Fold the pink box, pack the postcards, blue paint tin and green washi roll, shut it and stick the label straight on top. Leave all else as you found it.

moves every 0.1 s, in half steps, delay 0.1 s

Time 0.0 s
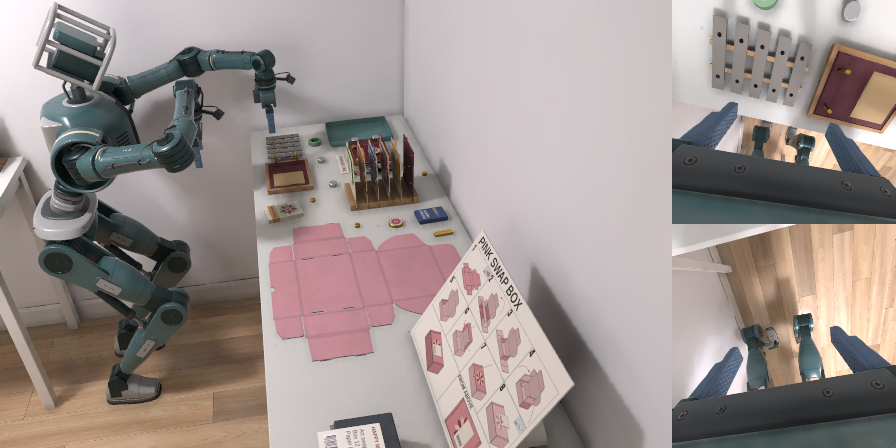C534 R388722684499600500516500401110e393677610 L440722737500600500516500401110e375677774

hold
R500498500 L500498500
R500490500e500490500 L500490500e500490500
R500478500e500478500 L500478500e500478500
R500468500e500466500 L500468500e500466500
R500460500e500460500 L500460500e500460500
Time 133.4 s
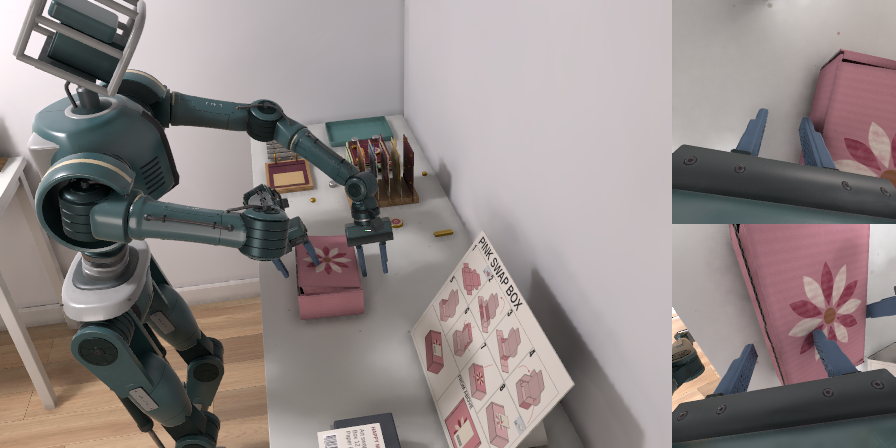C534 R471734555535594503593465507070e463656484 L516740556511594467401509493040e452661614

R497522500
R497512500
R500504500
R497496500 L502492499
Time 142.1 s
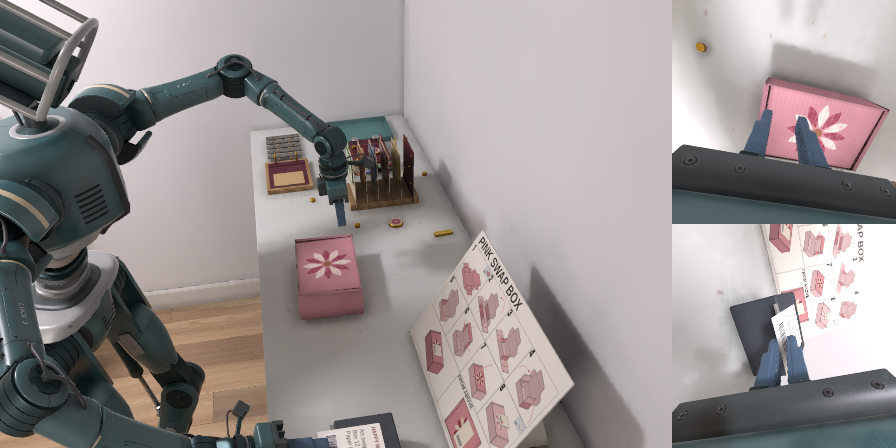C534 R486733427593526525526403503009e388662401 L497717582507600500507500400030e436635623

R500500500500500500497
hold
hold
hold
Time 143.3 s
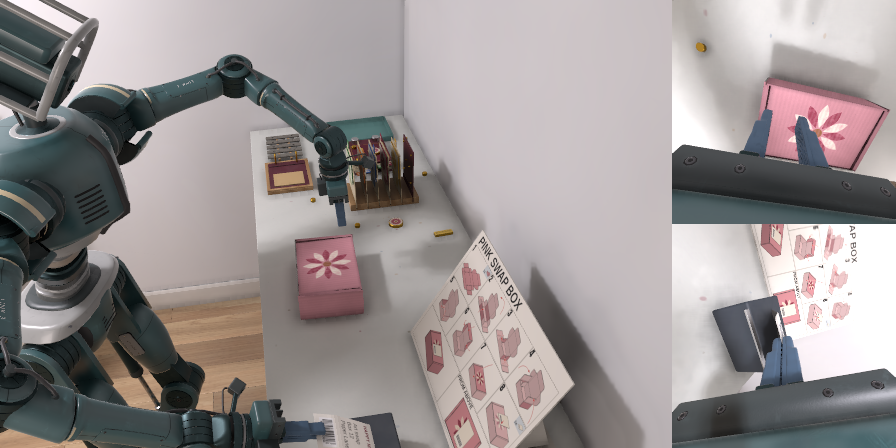C534 R485719427591533525533406504000e381654397 L497717582507600500507500400030e436635623

R493458501
hold
hold
hold
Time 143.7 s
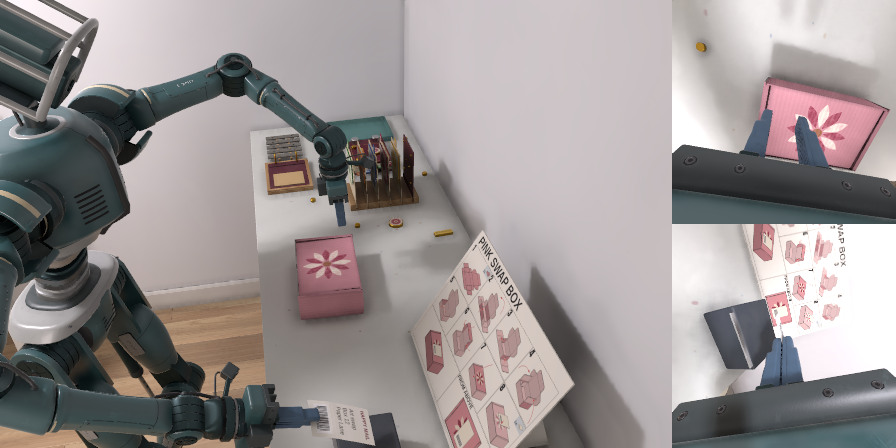C534 R484712427591534525534406504000e376649394 L497717582507600500507500400030e436634622

R501502530502498496500
R501506563504498492500
R502508593506498488500
R501508608506496488500
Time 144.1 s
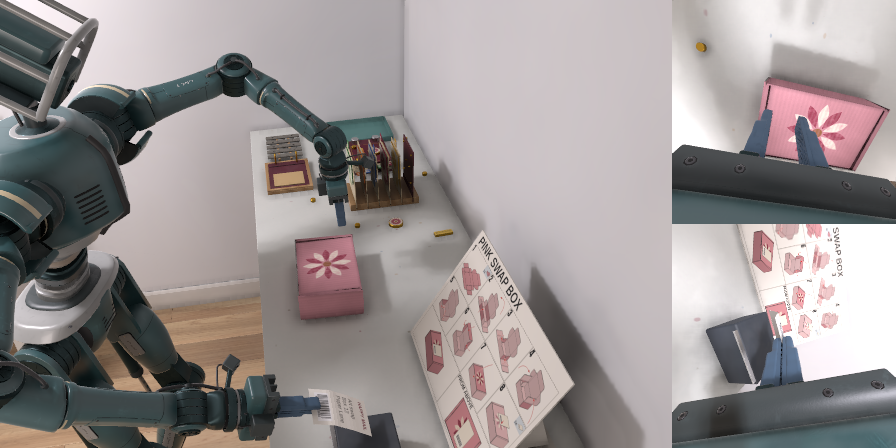C534 R484713436592530526530405502000e379651395 L497717582507600500507500400030e436634622

R500506617505496491500e557520527
R498502618505498491500e564518533
R497500619503500490500e566522539
R496500618e566524545
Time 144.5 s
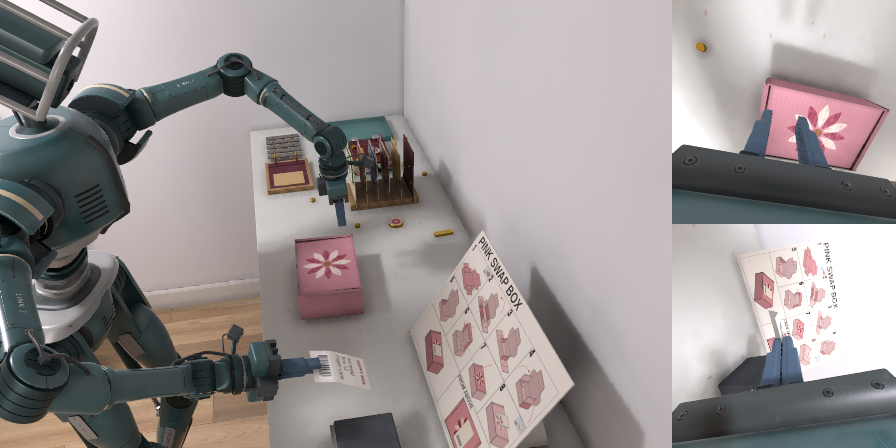C534 R484714461593522529523403499000e390655401 L497717582507600500507500400030e436633622

R496498618499500496500e562530550
R496496615501502494500e563530558
R494496616e563528565
R494494616499502498500e561526572
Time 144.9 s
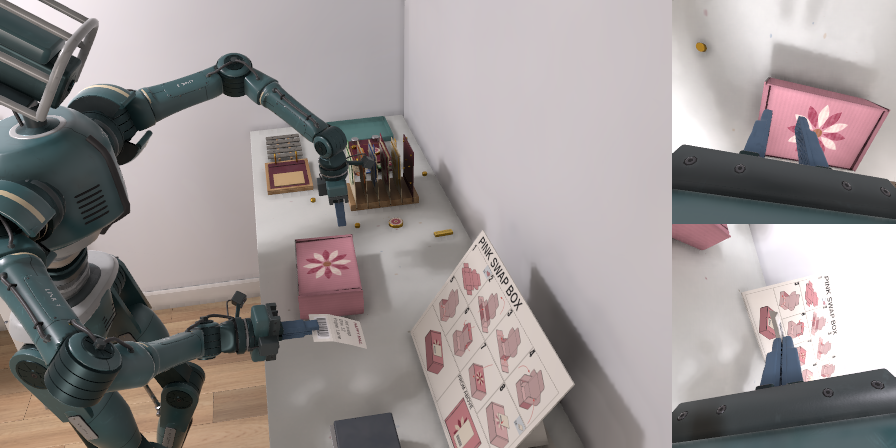C534 R483713486594518528519402499000e404661412 L497717582507600500507500400030e436634622

R494494616498502497500e555530576
R492498616498502497500e551534587
R492500613497504500500e544534592
R490500617497504500500e539532599
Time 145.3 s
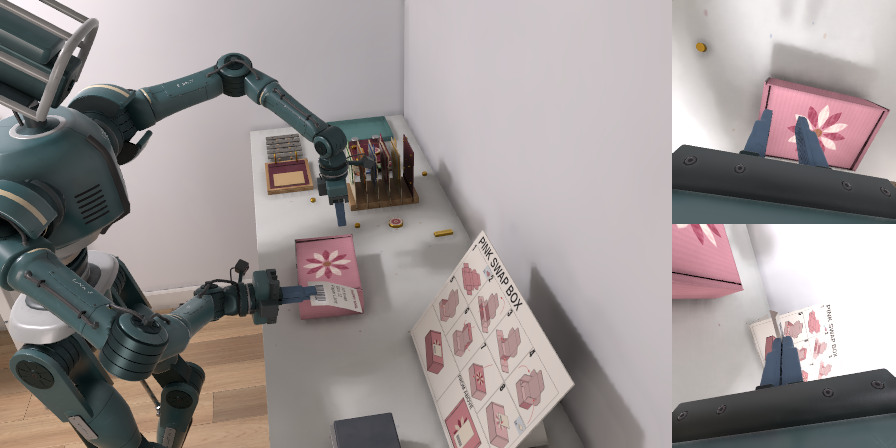C534 R481713514595517525518402501000e419669434 L497717582507600500507500400030e436633622

R490502614497504500500e530532603
R489506615e521532608
R487508617500504500500e512532610
R486510612500504500500e502530610
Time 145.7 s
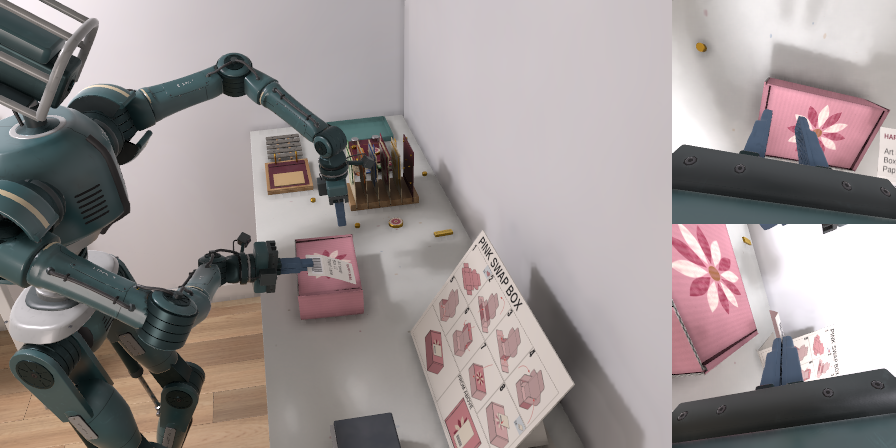C534 R479714536596518523518402502000e423675451 L497717582507600500507500400030e436633622

R487512594e496524595
R491508573500502500500e491516573
R495506539e494510541
hold
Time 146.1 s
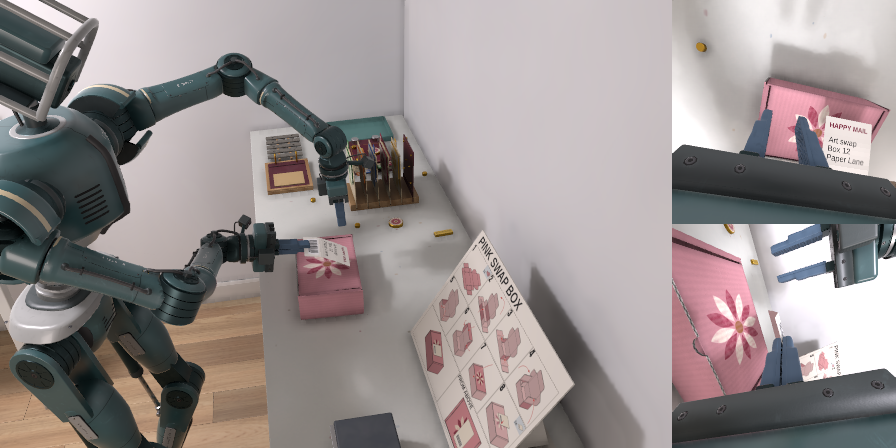C534 R477716555596517521518402501000e422680472 L497717582507600500507500400030e436633622

hold
hold
hold
hold
hold
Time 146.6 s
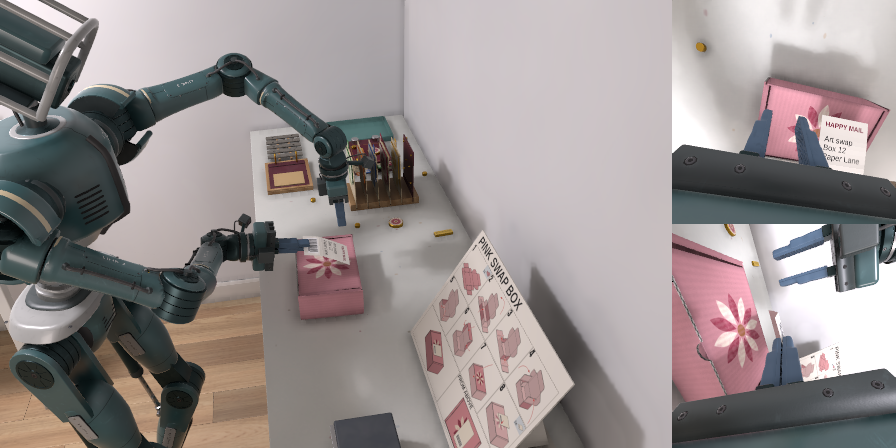C534 R477716555596518521518402501000e422680473 L497717582507600500507500400030e436634622

R499500498
hold
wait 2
R501522502 L502506470
R500546503 L506514439
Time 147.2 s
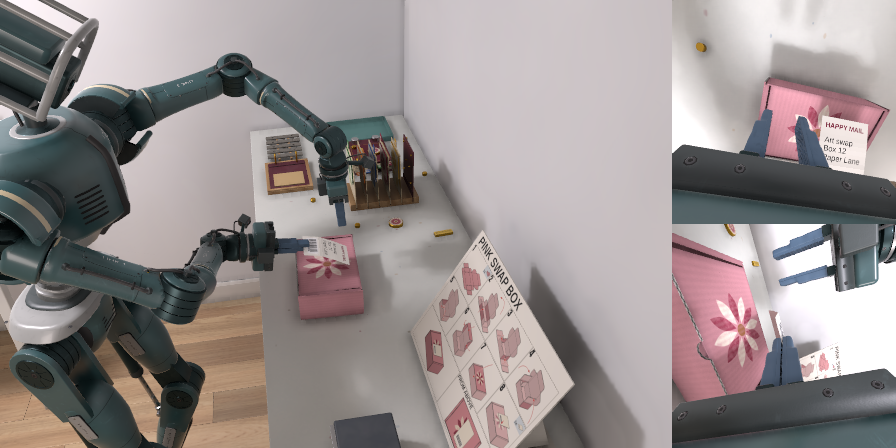C534 R477716555596517521518402501000e422680473 L497717581507600500508500400030e436634622

R494560502500500503500 L508518425
R490560500501500507500 L506518427
R490544500501500507500e491512507 L504522431
R494524499499500506500 L505530438
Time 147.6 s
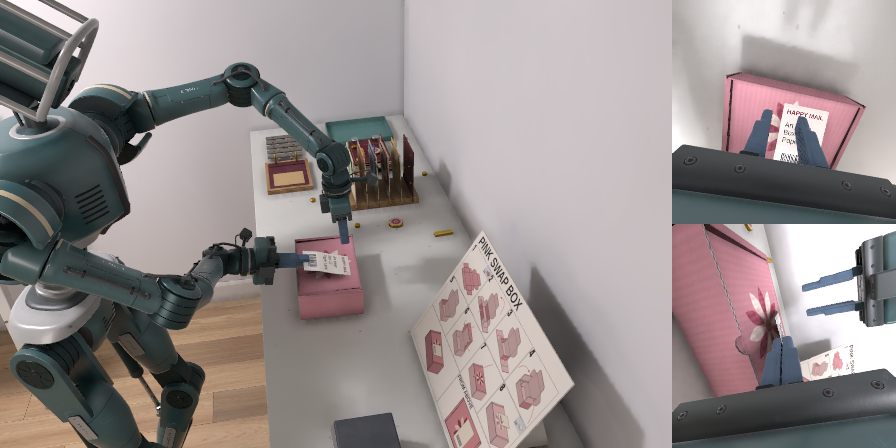C534 R475728555596520521521402501000e418686476 L498721566507600500507500400030e442636612

R497512500 L504548456e517524454
L503562478
L499556493
L499540498
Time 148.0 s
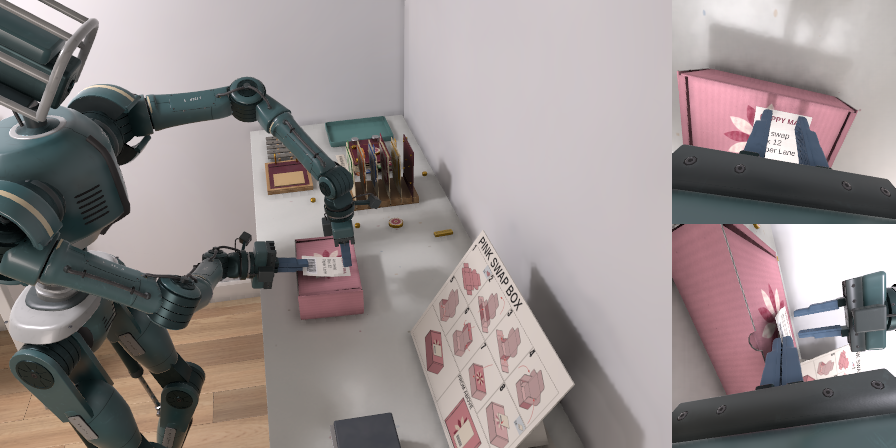C534 R475731555595522521522403502000e418686476 L499731558507600500507500400030e445642603

R500498500 L500520500
hold
L501512502
hold
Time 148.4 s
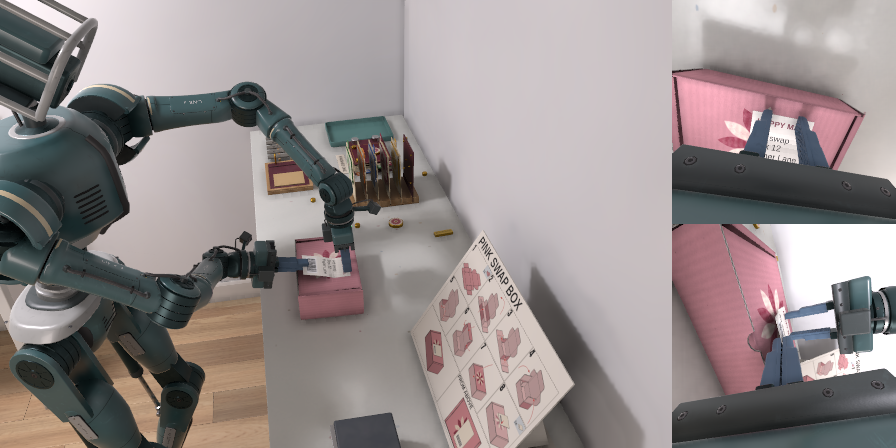C534 R475730555595522521522403502000e418686476 L499734558507600500507500400030e445644602

R498500501500500500510
R498500501500500500509
hold
hold
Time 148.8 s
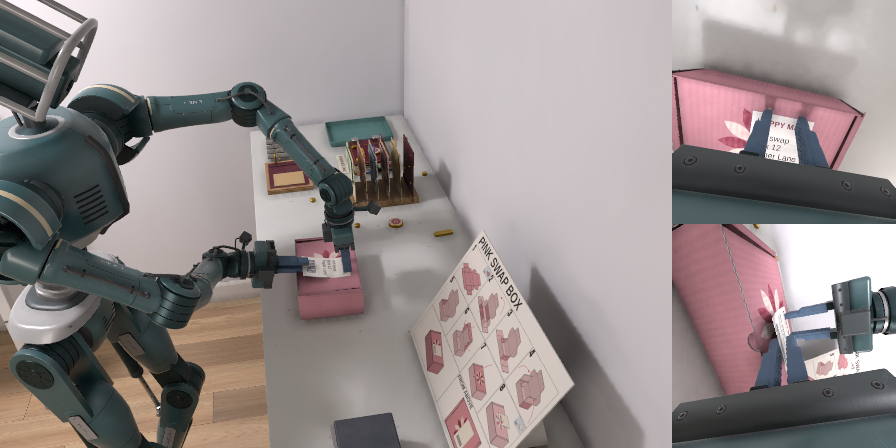C534 R475730555595522521522402502008e418686476 L499734558507600501507500400030e445645602

R497502500501500502500
R475502497
R448504495499500506497
R439516494500500513500
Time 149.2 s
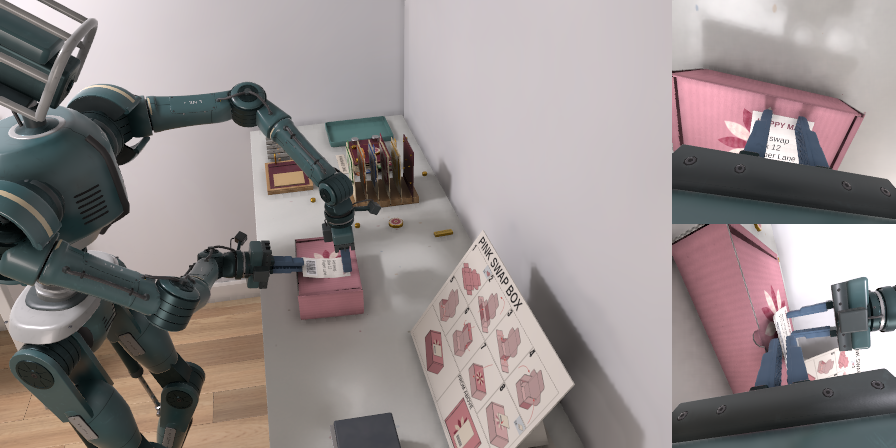C534 R470730555595523521523403502004e418687475 L499734558507600501507500400030e445645602

R451530495499500518500
R490538500499500518500
R525540503498500514500e502496509 L497512500
R527526502499500508500 L484512500
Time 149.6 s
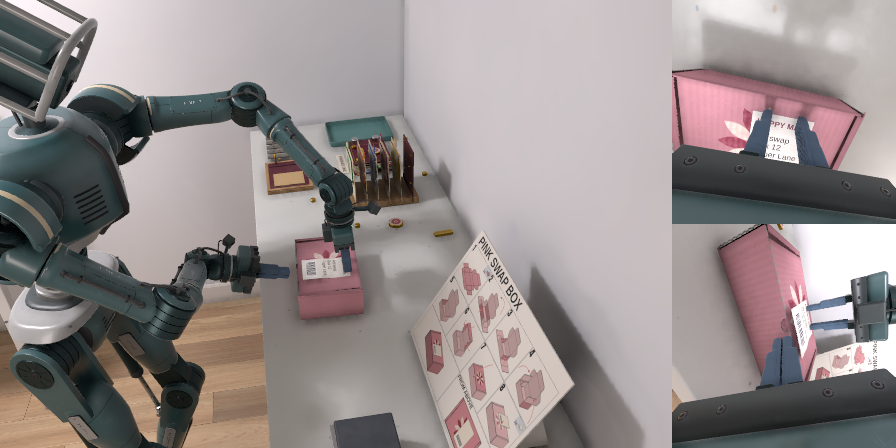C534 R464737554592534521535406502000e416690473 L499734558507600501507500400030e445645602

L468512497500500503500
L455514497
R503502500 L450514498499500506500
L450514498
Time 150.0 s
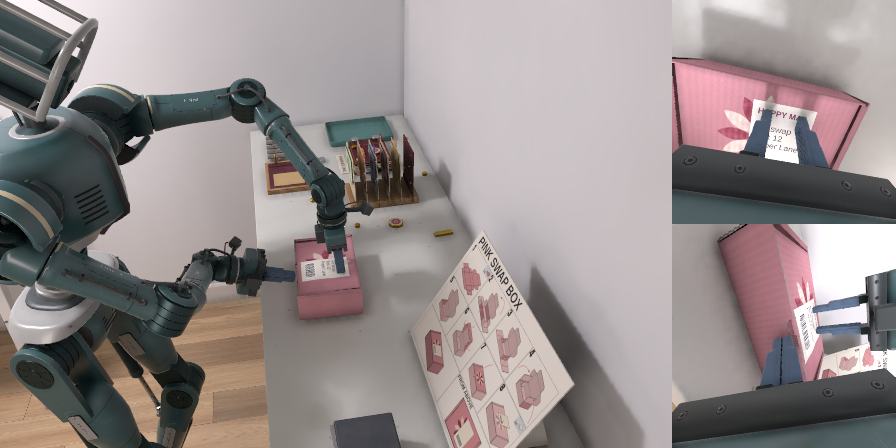C534 R466739554591537521537407503000e416689474 L492734557507600501507500400030e445643605

L452514500e497492515
L449514499501500507500e495492514
L449514499e494496515
L449514499498498507500e494496515
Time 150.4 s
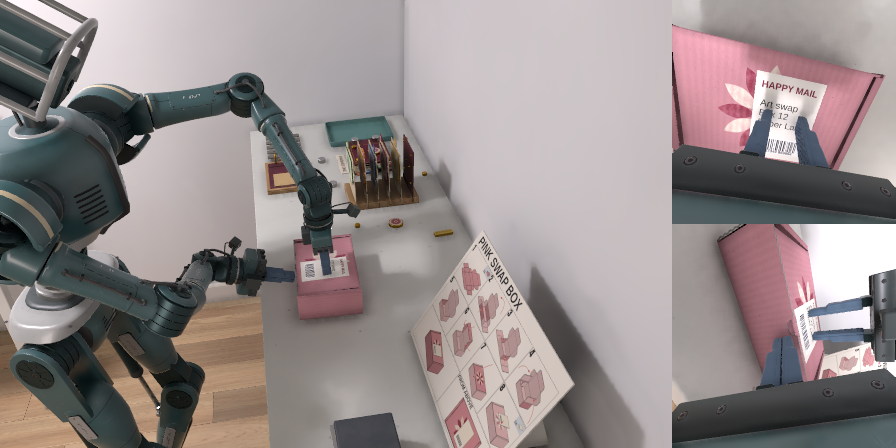C534 R466739554591537521537407503000e416689474 L484734556506600501507500400030e444640608

L450514498
L450514498501500507500
L449514499499500508500e495510514
L464512500e495514514
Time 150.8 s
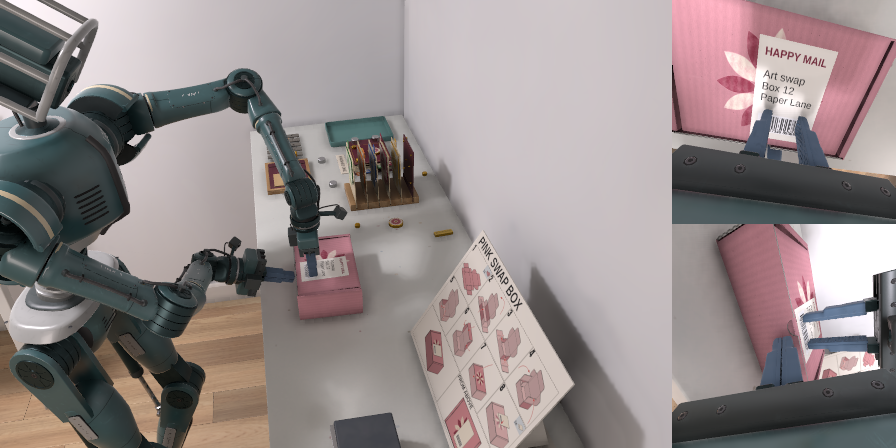C534 R465739554591537521537407503000e416689474 L477734556504600501507500400030e443639610

hold
R506498501500500500500
hold
R506498501500500500540 L488510501500500503530
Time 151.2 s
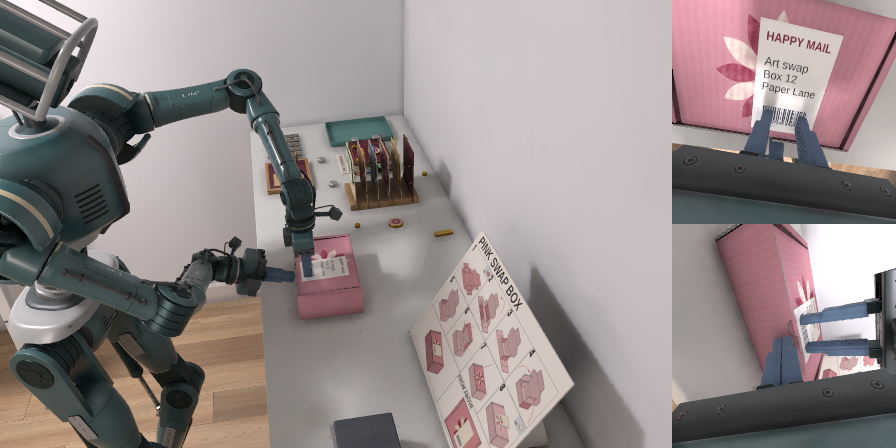C534 R465739554591537520537407503000e416689474 L475735556503600500507500400030e442640611

R493494488500500500540 L490484503
R473488465500500500540 L492442509501498504500
R467482447500500500540 L498414527
R481474436499500498540 L496422556
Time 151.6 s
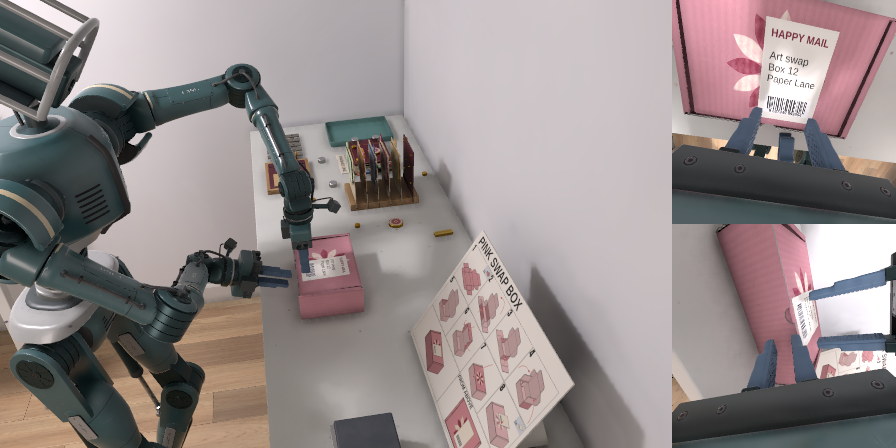C534 R462737550590538521538408503024e416689470 L474727557502600500507500400059e441637613

R495470432e511476433 L494446583e454468571
R501470433500500500500e510472431 L494462596e447478575
R501470430e506472429 L493468602e441488574
R503470432e500472432 L494470599500500500500e437500572
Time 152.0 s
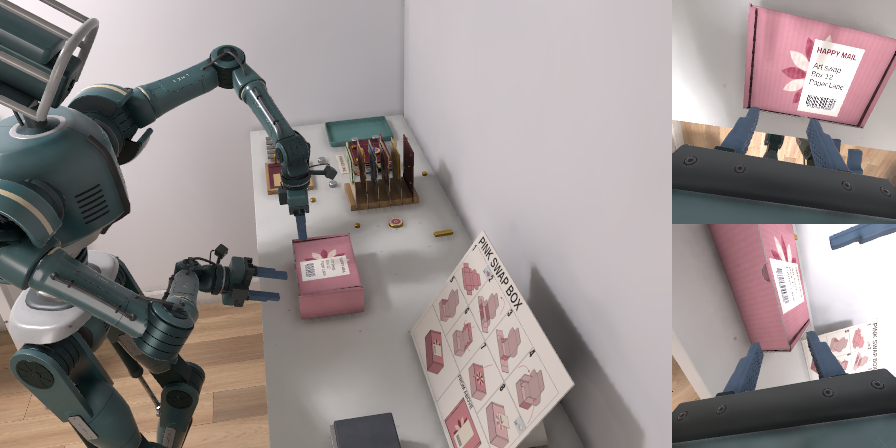C534 R461731535590537521538407503059e418685456 L472715575502600500508500400060e432630628

R504470431e497468431 L493472602e433516570
R504470431e493466432 L493472602
R502480448 L495480575
R500490477 L499490534
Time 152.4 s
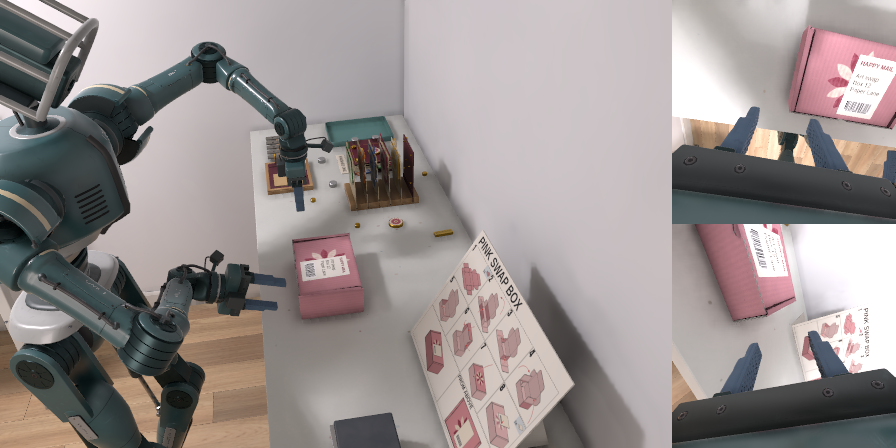C534 R461724520591537521537407503059e417677438 L470709598502600500508499400060e415632645

hold
hold
hold
R500502500 L499500498
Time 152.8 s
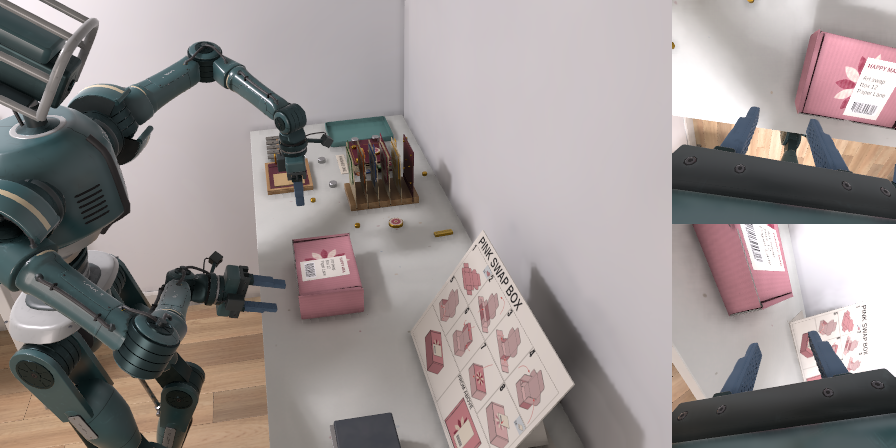C534 R461724519591537520537407503059e417677438 L471708598502600500508500400060e415632645

hold
hold
R500500500
hold
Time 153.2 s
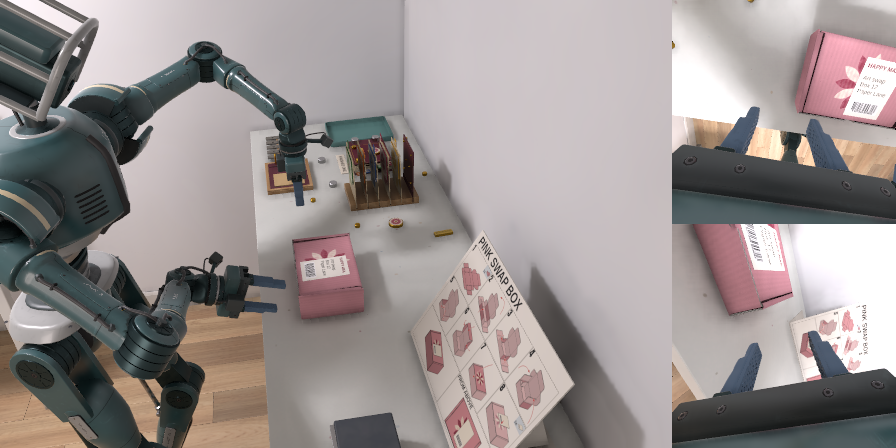C534 R461724519591537520537407503059e417677438 L470708598502600500508500400060e415632645

hold
hold
hold
hold
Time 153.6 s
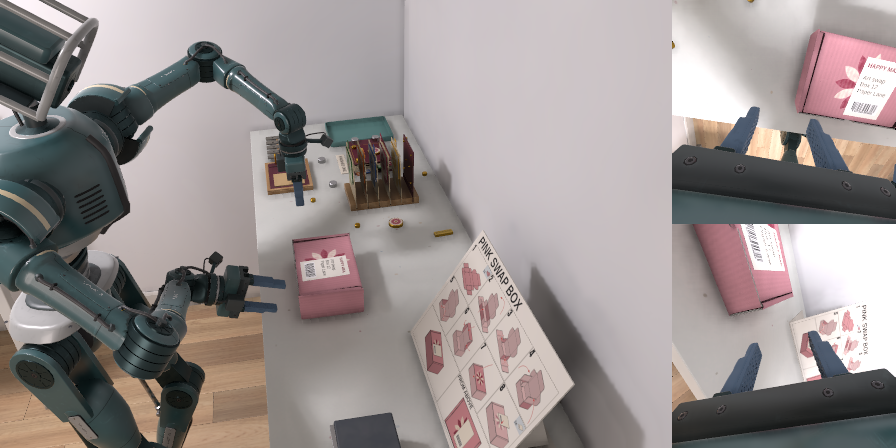C534 R461724519591537520537407503059e417677438 L470708598502600500508500400060e415632645

done
